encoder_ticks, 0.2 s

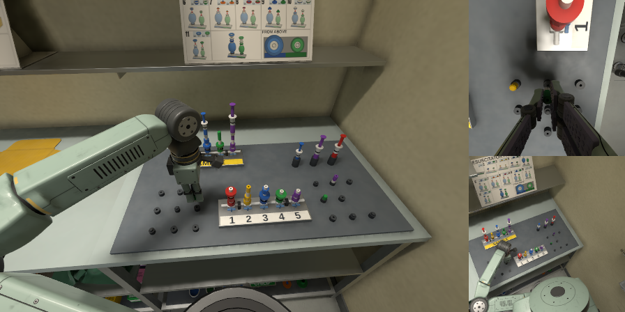R joints -86 100 76 127 74 95 40, 569 127 84, 0 0 -100, -99 -11 0, 9. Torso joints 559. Base. Camera 239 3 535, 74 3 -67, 4 -100 0
1074,3183,2908,3499,2886,3130,2502,9,559,0,0,2048

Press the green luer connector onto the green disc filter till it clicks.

1118,3224,2862,3460,2828,3155,2478,0,559,0,0,2048
